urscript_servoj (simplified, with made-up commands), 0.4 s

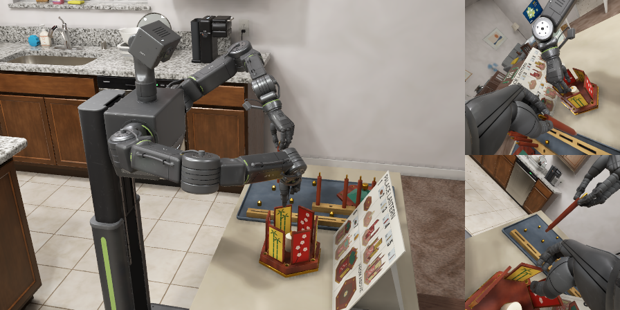R joints 98 35 -107 90 129 -54 -56, 508 -61 184, -3 -1 -100, -10 100 0, 27, tips 12 20 104, 20 59 105, 5 58 105, -8 34 56, -18 33 50. L joints 124 46 -112 121 89 -51 38, 469 79 303, 1 0 -100, -76 64 0, 7, tips 13 -28 105, 18 -49 106, 3 -47 105, -8 -34 56, -18 -33 50. Torso joints 769. Base. Camera 676 -1397 979, -22 88 -43, 97 23 -2
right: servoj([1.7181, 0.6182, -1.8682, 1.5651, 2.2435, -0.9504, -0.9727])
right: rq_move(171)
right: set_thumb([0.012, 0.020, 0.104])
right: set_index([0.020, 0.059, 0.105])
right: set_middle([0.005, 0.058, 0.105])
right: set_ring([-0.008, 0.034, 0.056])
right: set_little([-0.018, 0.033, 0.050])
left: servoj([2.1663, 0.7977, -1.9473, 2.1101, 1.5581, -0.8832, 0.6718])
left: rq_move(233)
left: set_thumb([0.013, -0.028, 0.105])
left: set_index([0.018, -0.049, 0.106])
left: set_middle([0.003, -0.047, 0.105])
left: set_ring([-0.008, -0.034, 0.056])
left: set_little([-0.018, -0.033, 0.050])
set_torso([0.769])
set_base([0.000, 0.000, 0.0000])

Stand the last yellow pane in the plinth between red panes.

right: servoj([1.8349, 0.7110, -2.0017, 1.7227, 2.1004, -0.7229, -0.5798])
right: set_thumb([0.012, 0.019, 0.104])
right: set_middle([0.004, 0.059, 0.105])
left: servoj([2.0762, 0.4728, -1.9384, 2.0604, 1.3192, -0.8501, 1.0655])
left: rq_move(255)
left: set_thumb([0.014, -0.040, 0.101])
left: set_index([0.017, -0.041, 0.103])
left: set_middle([0.004, -0.043, 0.104])
set_base([0.000, 0.000, -0.0003])
